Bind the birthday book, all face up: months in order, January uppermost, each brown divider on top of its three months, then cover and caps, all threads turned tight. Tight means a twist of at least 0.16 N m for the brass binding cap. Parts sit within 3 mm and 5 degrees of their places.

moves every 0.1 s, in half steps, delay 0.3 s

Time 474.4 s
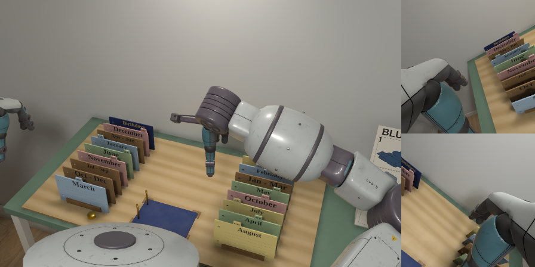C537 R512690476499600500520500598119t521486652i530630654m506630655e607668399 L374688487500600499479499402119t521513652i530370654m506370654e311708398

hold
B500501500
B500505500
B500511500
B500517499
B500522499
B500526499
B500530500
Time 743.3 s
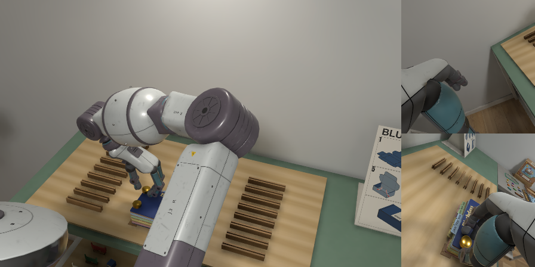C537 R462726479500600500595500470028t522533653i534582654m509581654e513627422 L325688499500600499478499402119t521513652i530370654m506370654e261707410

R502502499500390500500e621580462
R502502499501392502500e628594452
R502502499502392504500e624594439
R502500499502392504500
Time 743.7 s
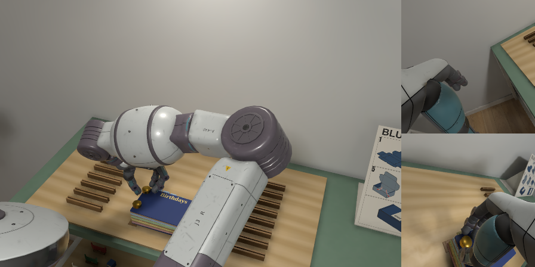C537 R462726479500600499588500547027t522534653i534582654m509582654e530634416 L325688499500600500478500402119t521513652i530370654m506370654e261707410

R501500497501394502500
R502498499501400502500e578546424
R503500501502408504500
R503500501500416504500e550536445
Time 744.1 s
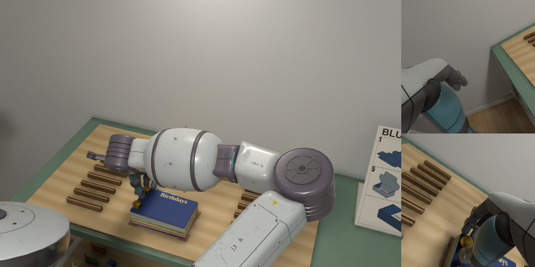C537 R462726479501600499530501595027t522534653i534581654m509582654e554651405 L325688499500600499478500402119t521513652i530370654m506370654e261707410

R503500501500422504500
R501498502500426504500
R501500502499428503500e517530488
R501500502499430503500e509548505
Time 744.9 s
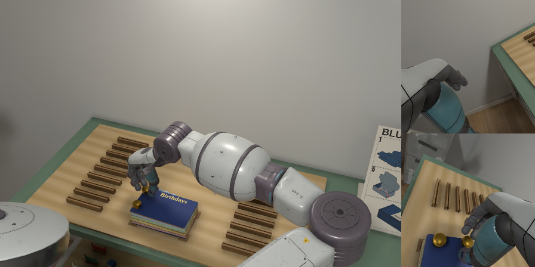C537 R462726479501600500424501565027t522534653i534581654m509582654e570667390 L325688499500600499478500402119t521513652i530370654m506370654e261707410

R498500501498412501500
R498500501498402501500e446528576
R499500503497394499500
R497498503497390499500e422512590
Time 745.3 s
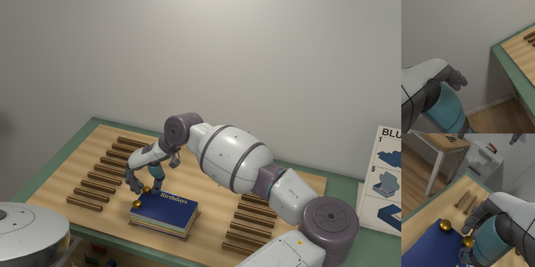C537 R462726479501600501401500515027t522534653i534581654m509582654e568677397 L325688499500600499478499402119t521513652i530370654m506370654e261708410

R496500502497390499500e417494585
R498498501499390498500e418486576
R498498501498390496500e415482570
R496498500498390496500e418440556
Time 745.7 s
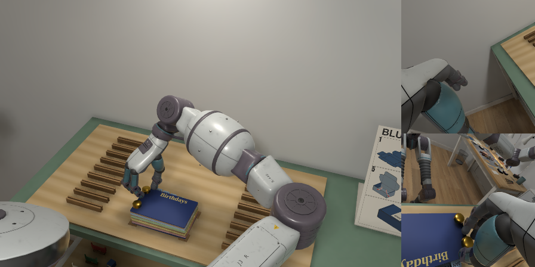C537 R462726479499600501419500442027t522534653i534581654m509582654e556683413 L325688499500600499479499402119t521513652i530370654m506370654e261707410

R496498500498390496500e419394540 Le500498500
R498496501500390496500e420364522
R500496500500390496500t500503500i500498500m500497500e429382512
R499496498501392497500t500505500i500496500m500495500e444408503
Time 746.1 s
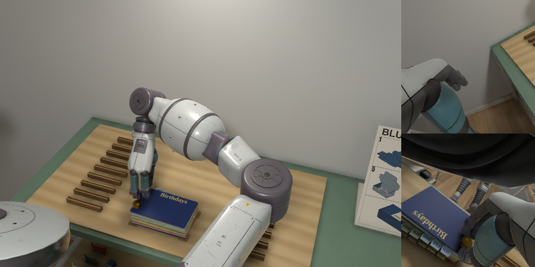C537 R462726480498600501485500401027t522534653i534581654m509582654e540677426 L325688499500600499478499402119t521513652i530370654m506370654e261707410

R501498497499408498500t500505500e463434497
R502498499499446498500t500505500i500496500m500495500
Rt499500500i500496500m500495500
Ri500496500m500495500
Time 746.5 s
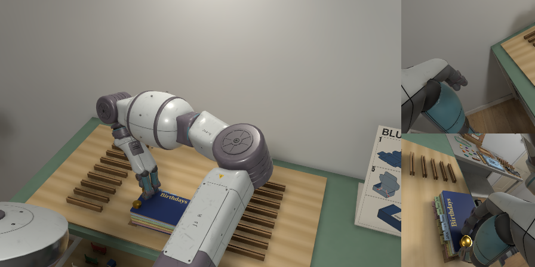C537 R461726479499600500559501419021t522537653i534579654m509579654e526654429 L325688499500600499478499402119t521513652i530370654m506370654e261707410

Rt500505499i499500500m500499500
R500500500502516499500t501515496i499497499m500496498e497494499
R500502500502558499500t502522493i499494497m499493496
R500502500500592500500t502522493i499492497m499492496e515510495
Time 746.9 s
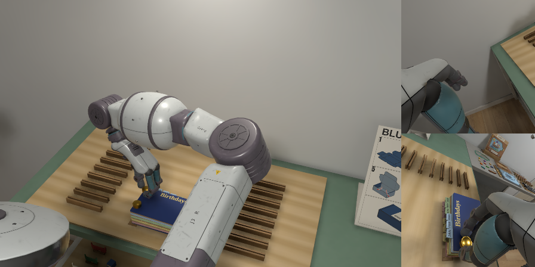C537 R462726479499600500570500429018t522536654i534575655m509575655e524650429 L325688499500600499478499402119t521513652i530370654m506370654e261707410

R503500501498606501500t502521493i498491497m499492496e526508489
R502500499498610501500t503523492i498489496m500491496e540506478
R504500498500610500500t503524492e555506467
R502500499501610502500t504524492e576528460
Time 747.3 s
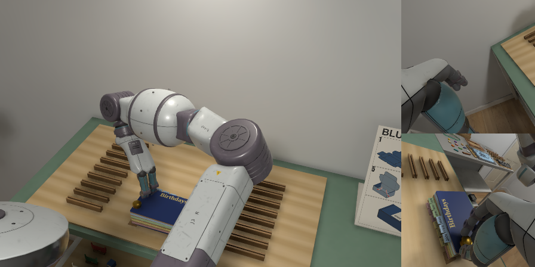C537 R461726480500600501531501405014t521540653i534576654m509574654e525651429 L325688499500600499478499402119t521513652i530370654m506370654e260707410

R501500497499610503500i498490497e597554448
R503502497500610504500e602560439
R503502497499610503500e597546428
R501502497501610502500
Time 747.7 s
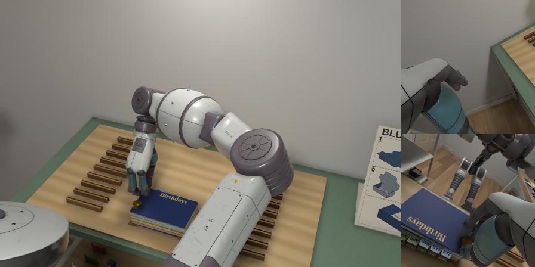C537 R462726480502600501454501411013t521540653i534575654m509573654e536653423 L325688499500600499478500402119t521513652i530370654m506370654e261707410

R501502497502610504500e574482410
R501502497502606504500
R499502498502598504500e539448421
R499502498502588504500
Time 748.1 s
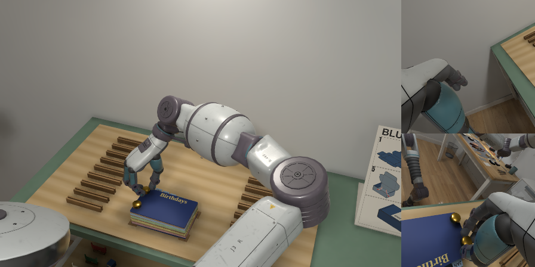C537 R462726480502600500404502471013t520540653i534575654m509574653e554660409 L325688499500600499478500402119t521513652i530370654m506370654e261707410

R499502498503574501500e504428446
R497502499503560501500
R497502499503550501500t506524492i497489496e474422472
R498502501500548500500
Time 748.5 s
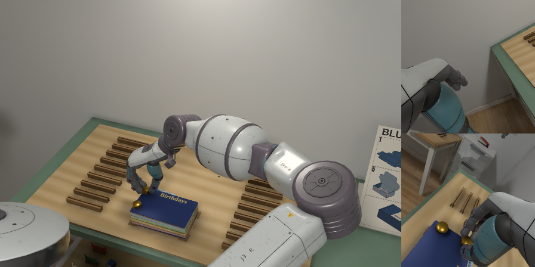C537 R462726479500600499407501538013t520541653i534575654m509574654e562650393 L325688499500600499478499402119t521513652i530370654m506370654e261707410

R498502501500548500500e473440484
R498502501502548499500e491478491
R500502500502548499500e500496496
R500502500502548499500e496498502
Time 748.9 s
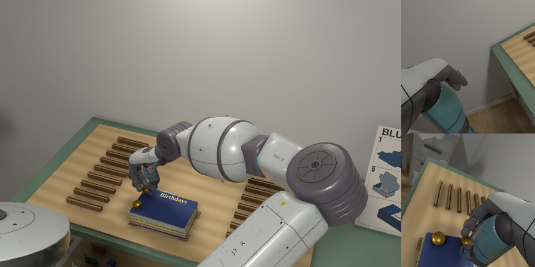C537 R462726479500600499428501569013t522540653i533575654m509573653e557633387 L325688499500600499478499402119t521513652i530370654m506370654e261707410

R498502501502548499500e500508509
R498502501502556499500e504526520
R499504503502568499500e505544535
R499504503502576499500e499556551
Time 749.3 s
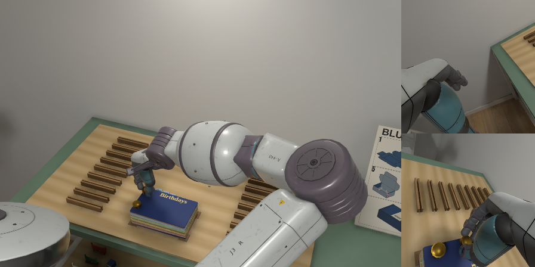C537 R462726479500600499456501590013t522541653i533576654m509573653e556630386 L325688499500600499478499402119t521513652i530370654m506370654e261707410

R499502503502586499500e482552567
R499502503499598498500e455528581
R499502503499604498500e441536594
R499502503500604496500e433536595
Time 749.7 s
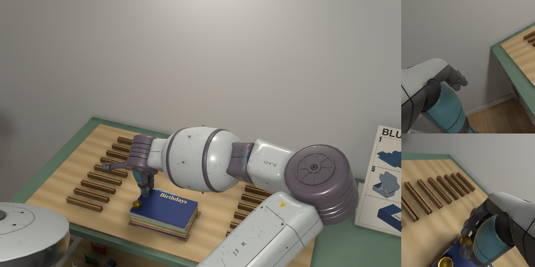C537 R462726479499600500504500600013t522540653i533576654m509573653e557638392 L325688498500600500479500402119t521513652i530370654m506370654e261707410

R499502503500606496500e418510587
R499502503498608496500e405480573
R499502503498608496500
R501502502498608496500t502523492m499493497e415482551
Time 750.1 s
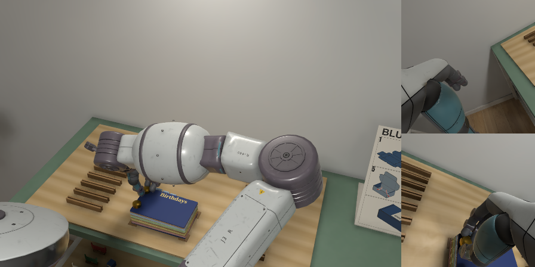C537 R462726479498600500571501571013t523540653i533576654m509573653e548646409 L325688499500600499479499402119t521513652i530370654m506370654e261707410

R501502502498592496500t501511497i499494499m500496499e427468532
R501500502498564496500t501500500i500501500m501500500e444464516
R502500499499544498500t501499500m501500500e459468507
R502500499499538498500m500501500e469478505
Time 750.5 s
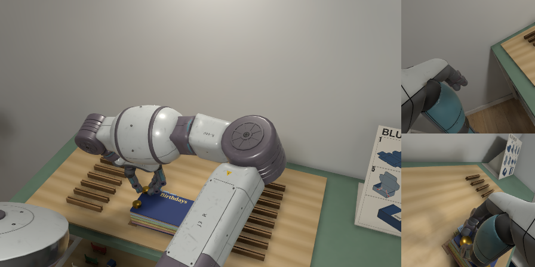C537 R461726479499600501600501501013t522540653i533576654m509573653e530643422 L325688499500600499479499402119t521513652i530370654m506370654e261707410

R501500502498536501500t501500500i500501500e469476503
R499502503498536501500t501500500i500502500m500502500e441438491
R501500502500526500500t501496500i500505500m500505500e438426484
Rt501496499m500507500
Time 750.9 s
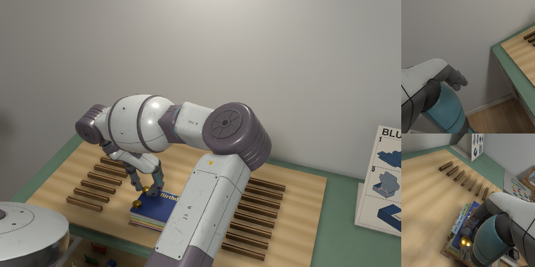C537 R462726479500600501595500468018t521537654i534577654m509574654e521637424 L325688499500600499478500402119t521513652i530370654m506370654e261707410

R502498499500472500500t500497499i500503500m500507500e510496493
R504502498498428501500i500500501m500503500
R502502499498400501500t499501500i500499500e564516476
R499500498500390500500e591538473
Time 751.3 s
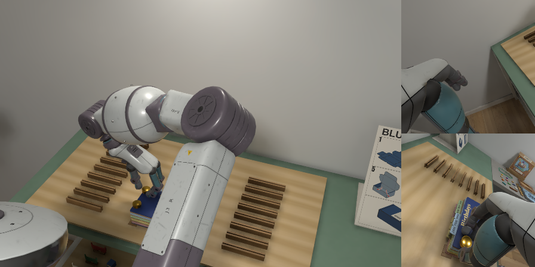C537 R461726479500600501590500456027t522534653i534582654m509580654e512626422 L324688498500600499479500402119t521514652i530370654m506370654e261707410

R499500498502390499500e611562470
R502500499503390501500e623576461
R502502499501390502500i500501500e630598453
R502502499501390502500e626596440
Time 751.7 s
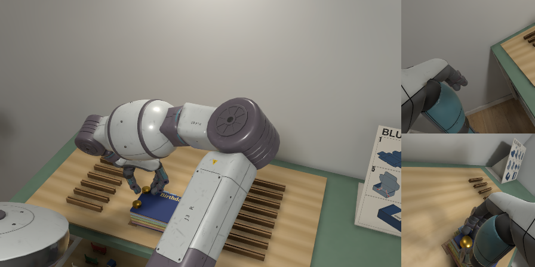C537 R462726479500600499597500526027t522534653i534581654m509582654e524630418 L325688499500600499478500402119t521513652i530370654m506370654e261707410

R504502498501392502500
R502500499502394504500e595554418
R500498500502400504500
R502498499502408504500e561544436
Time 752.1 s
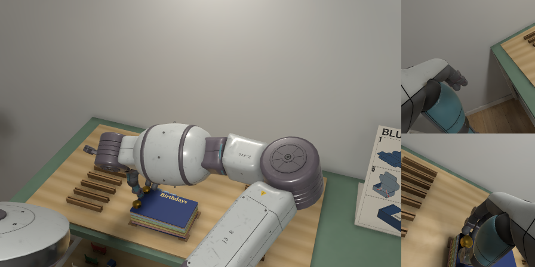C537 R462727479501600499549501587027t521534653i534582654m509582654e548647409 L325688499500600499478500402119t521513652i530370654m506370654e260707410

R503500501500416504500
R503500501500422504500e535532460
R501502502500428504500
R501498502499430503500
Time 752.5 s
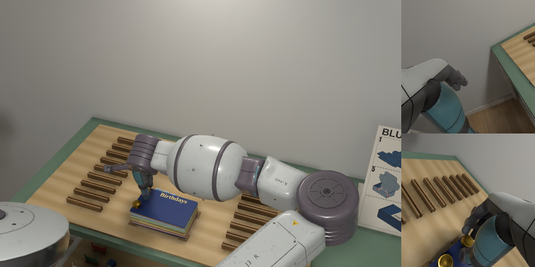C537 R462726479501600500482501598027t521534653i534582654m509582654e564657395 L325688499500600500478500402119t521513652i530370654m506370654e260707410

R501498502499432503500
R501500502499432503500e508560512
R501502502499432503500
R501502502498426501500
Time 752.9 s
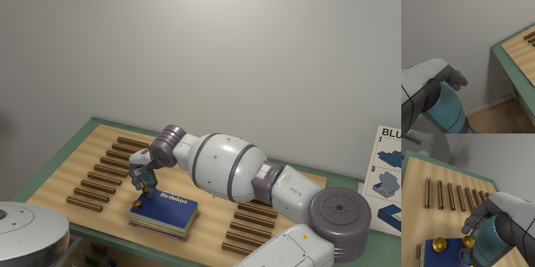C537 R462726479501600500435501576027t521534653i534582654m509582654e569663390 L325688499500600499478500402119t521513652i530370654m506370654e260707410

R498500501498420501500
R498500501498416501500e468540556
R499500503498406501500e454532569
R499498503498396501500e438524582
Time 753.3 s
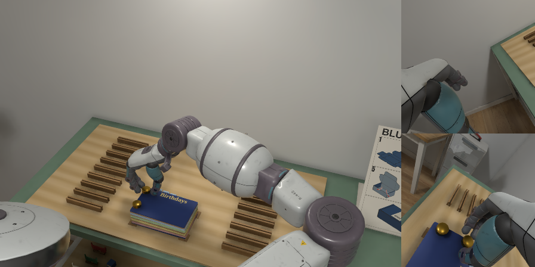C537 R462726479501600500406501534027t521534653i534582654m509582654e569674394 L325688499500600499478499402119t521513652i530370654m506370654e261707410

R498500501497390499500e425514588
R498500501497390499500e418502587
R496498502497390499500e417490579
R498500501497390497500e416488572
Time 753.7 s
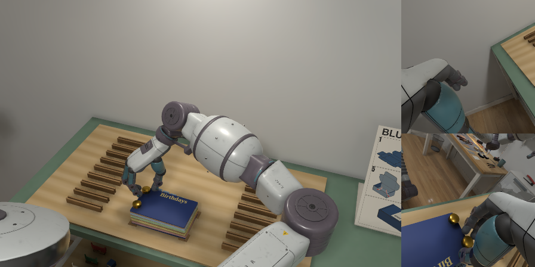C537 R462726480500600501406500465027t521534653i534582654m509582654e561681407 L325688499500600499478499402119t521513652i530370654m506370654e261707410

R496498502498390496500e416452562
R496498502498390496500e419406545
R497494499501390497500e422370526
R499496498501390497500t500501500e423370514
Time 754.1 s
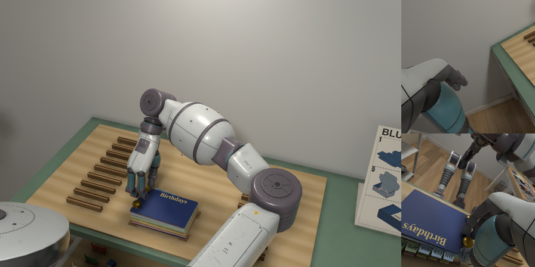C537 R462727480499600501459500409027t521534653i534582654m509582654e545681423 L325688499500600499479499402119t521513652i530370654m506370654e261707410

R499496498500390496500t500504500i500496500m500496500e442408506
R500498500500398496500e463454505
R500500500499436498500t500504500m500496500
R502498499499474498500t500503500i500496500m500496500
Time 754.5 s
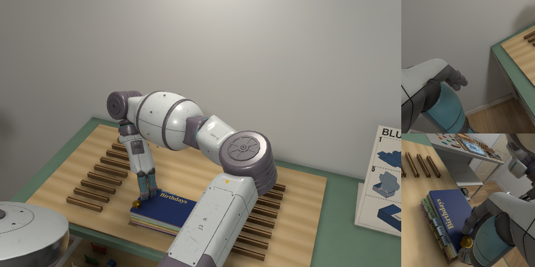C537 R461727480499600501537501407027t522535653i534582654m509582654e529659429 L325688499500600499479499402119t521513652i530370654m506370654e261707410

Rt500498500i500496500m500496500
R500500500i500496500m500499500
R500500500500508500500i500496500m500501500e499494498
R500500500500544500500t500510498i499497499m499497499e502500499
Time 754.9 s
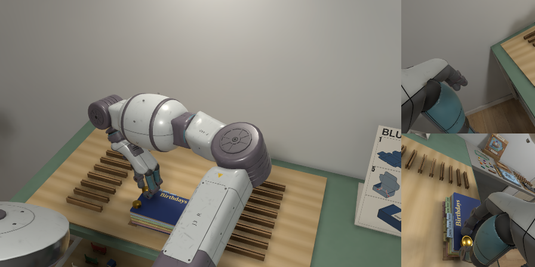C537 R462726480500600500570500429019t522537653i534577654m509577654e525653430 L325688499500600499478499402119t521513652i530370654m506370654e261707410

R500500500502584499500t501519495i499494497m499492497e510508498
R501502502500604500500t502520495i498493497m499491497e524510489
R500502500499608503500t503519494i498491497m500492497e539506478
R502500499499610503500t503521494i498490497m500492497
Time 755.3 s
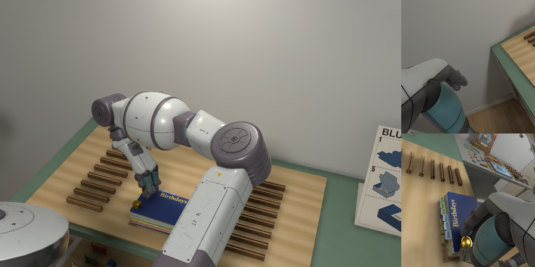C537 R462726480500600501553500415017t521538653i534575655m509575654e525653430 L325688499500600499478500402119t521514652i530370654m506370654e261707410

R502500499501610502500t503522493i498489496m500491496e565504458
R501502497501608502500e580522449
R499502498501608502500i498489496e592542442
R501502497499610503500
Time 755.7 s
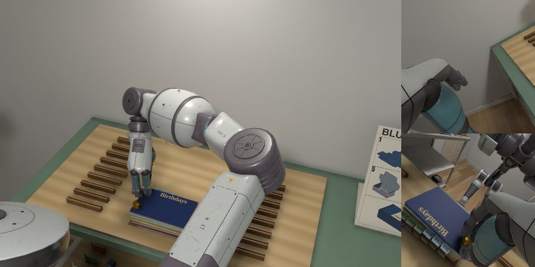C537 R462726480501600500477501403014t521540653i534575654m509574654e532655426 L325688499500600499478500402119t521514652i530370654m506370654e261707410

R501502497500610504500
R499502498502608504500e577492413
R499502498503606503500e563468411
R499502498503600501500
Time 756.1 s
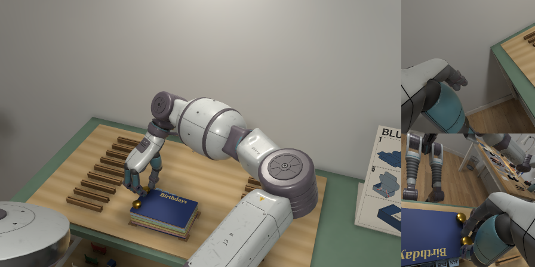C537 R462726480502600499414501448013t521540653i534575654m509574653e549659414 L325688499500600499478500402119t521513652i530370654m506370654e260707410

R499502498502592504500e522436431
R497502499502578504500
R497502499503562501500
R498502501503550501500e477422469
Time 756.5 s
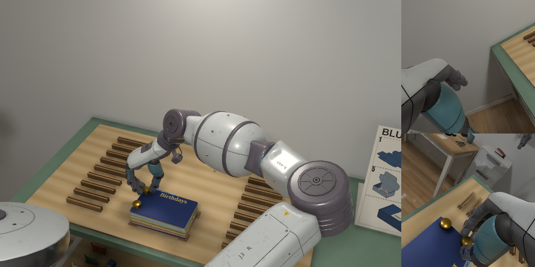C537 R462726480501600499402502521013t521540653i534574654m509574653e561653398 L325688498500600499478500402119t521513652i530370654m506370654e260707410

R498502501502546499500e467418475
R498502501502546499500e475442483
R498502501504546498500e491476489
R500502500502546499500e498494495
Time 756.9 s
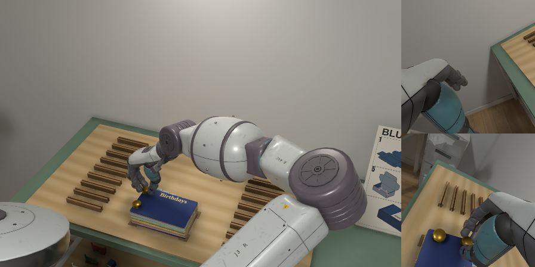C537 R462726479499600499421500561013t521540653i534574654m509574653e559638389 L325688499500600499478499402119t521513652i530370654m506370654e261707410

R498502501502548499500e496496502
R498502501502548499500e499504507
R498502501501552497500t505522492e505520515
R499502503501564497500e507540530
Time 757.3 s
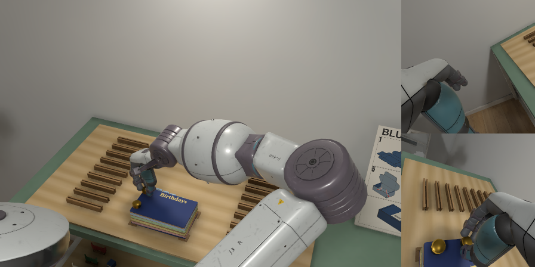C537 R462726479499600499446501584013t521540653i534574654m509574653e556630386 L325688499500600499478499402119t521513652i530370654m506370654e261707410

R499502503501574497500e502552545
R499502503503582497500e491558563
R499502503503592497500e462532576
R499502503501600497500e445530588
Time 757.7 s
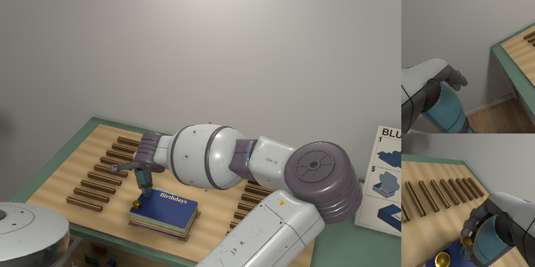C537 R462726479499600499486501599013t521540652i534574654m509574653e557634389 L325688499500600499478499402119t521513652i530370654m506370654e261707410

R499502503501604497500e437538594
R499502503500604496500
R499500503498606496500e407486576
R499500503498608496500e407480566
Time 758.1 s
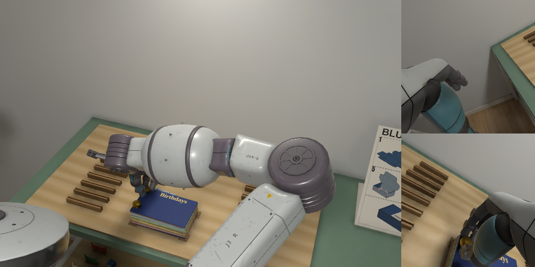C537 R462726479498600500551501586013t522540652i534574654m509573653e551643403 L325688498500600499479499402119t521513652i530370654m506370654e261707410

R498500501498610496500e413484556
R501500502498598496500t502513496i499494498m499495498e421474539
R501500502498570496500t500502500i500499500m500499500e439466520
R500498500498546496500t500499500i500501500m500501500e454468510
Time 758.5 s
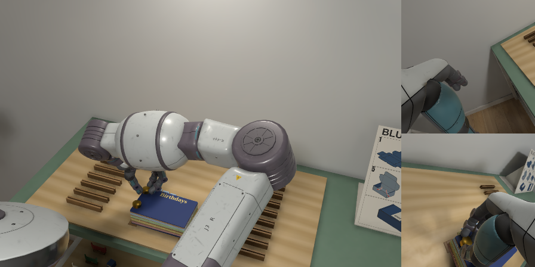C537 R461726479498600501597502525013t522540652i534575654m509573653e535644419 L325688499500600499479499402119t521513652i530370654m506370654e261707410

R500498500499538498500e463472505
R500500500499536498500t501500500i500501500e469478505
R498500501497534499500t501500500i500501500m500501500e455456498
R500500500498530501500t501497500i500504500m500503500e437428486
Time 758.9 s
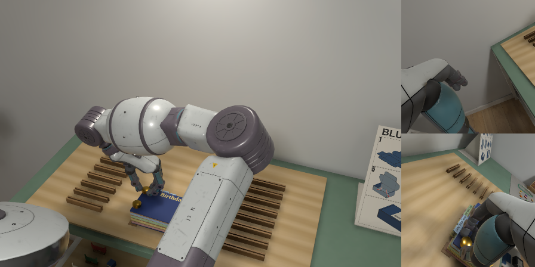C537 R462726480500600501597501477017t520538653i534576654m509575654e523638424 L325688499500600499478499402119t521513652i530370654m506370654e261707410

R500496500500518500500m500504500e451442484
R500496500500490500500t501497499e492484492
R502502499500444500500t500499500m500503500e527502488
R503504501500408500500i500501500e552506479
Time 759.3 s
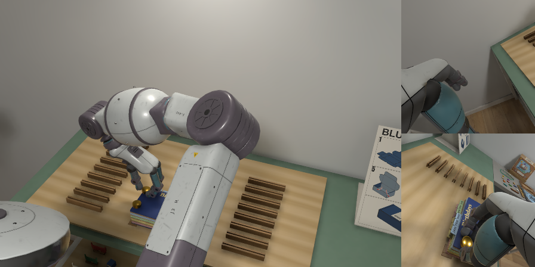C537 R462727480500600500589500454021t521536653i534578654m509577654e514629423 L325688499500600499478499402119t521513652i530370654m506370654e261707410

R501502497500392500500t500500501m500502501e583534476
R499500498500390500500i500501501e609560474
R502502499501390502500m500501501e617568463
R502500499501390502500i500501500m500501500e624580454
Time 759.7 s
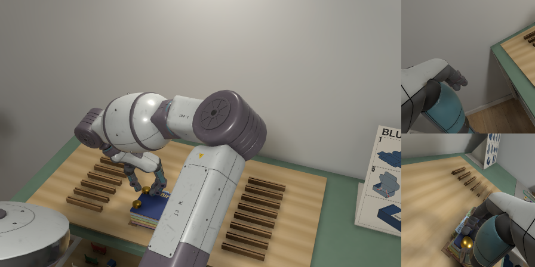C537 R462727480500600500600500498026t521534653i534580654m509580654e517627420 L325688499500600499478499402119t521513652i530370654m506370654e261707410

R501500497501390502500e629598445
R504502498501392502500
R504502500502394504500
R502498499502396504500e585550421
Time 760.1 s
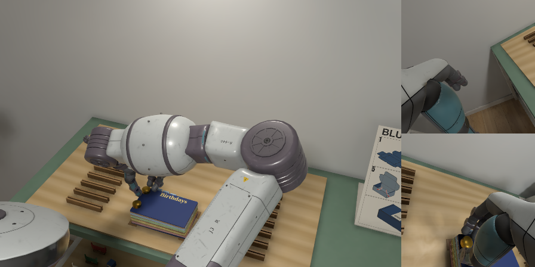C537 R461726479500600499571501570027t521534653i534581655m509582655e539640413 L325688499500600499478500402119t521513652i530370654m506370654e260707410

R502498499502404504500
R503498501502412504500e555538441
R503500501502418504500
R501500502500424504500
